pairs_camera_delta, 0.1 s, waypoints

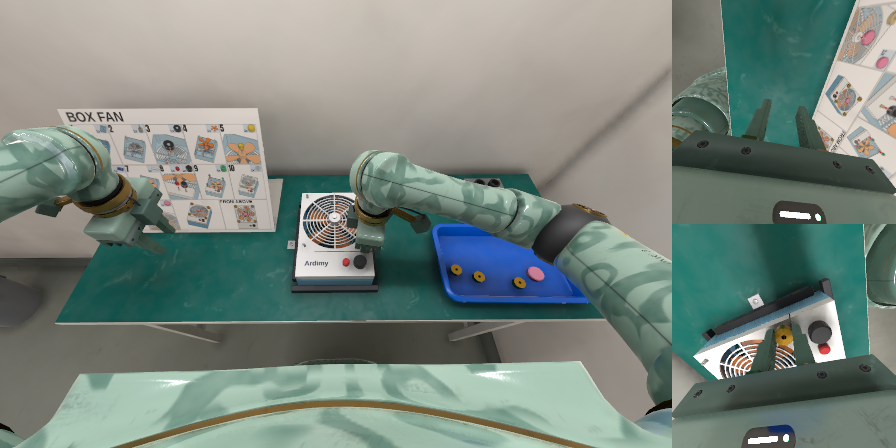R 67 40 534, 0 52 86, -17 84 -51, 23. L -348 30 480, 0 53 85, 4 -85 53, 36. Base. Camera 564, 0 -53 -85

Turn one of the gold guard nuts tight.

R: position x=+0 y=+0 z=+1 rotation rx=+0.0 ry=+14.6 rz=+24.5 grip=-23 | L: position x=+1 y=+0 z=+0 rotation rx=-0.3 ry=+0.3 rz=+0.4 grip=+1 | base forward=+0 left=+0 turn_left=+0.0
